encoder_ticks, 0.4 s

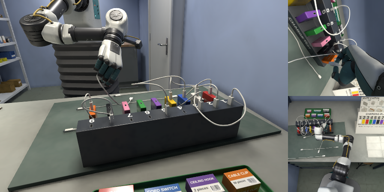R joints -7 64 103 23 -101 54, 303 -614 172, -49 -19 -85, 52 -84 -12, 0, tips 16 35 106, 19 55 106, 7 45 63, -11 43 56, -22 42 51. Torso joints 437. Base. Camera 509 -1110 347, -13 91 -39, 99 13 -2
1967,2777,3216,2310,901,2661,0,16,35,106,19,55,106,7,45,63,-11,43,56,-22,42,51,437,0,0,2048

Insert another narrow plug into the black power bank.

2105,2612,3033,1978,914,2670,0,21,58,92,24,35,91,7,45,63,-11,43,56,-22,42,51,437,0,0,2048
